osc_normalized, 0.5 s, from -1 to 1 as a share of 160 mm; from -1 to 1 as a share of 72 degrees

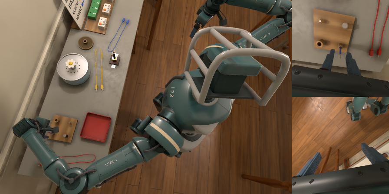R 233 -345 300, 0 0 -100, 0 100 0, 110. L 458 524 91, 1 0 -100, -46 89 -1, 32. Base. Camera 117 338 1026, 10 -29 -95, -75 -65 12

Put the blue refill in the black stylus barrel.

[0.000, 0.000, 0.000, 0.000, 0.000, 0.000, -1.00, 0.000, 0.000, 0.000, 0.000, 0.000, 0.000, 1.00, 0.000, 0.000, 0.000]
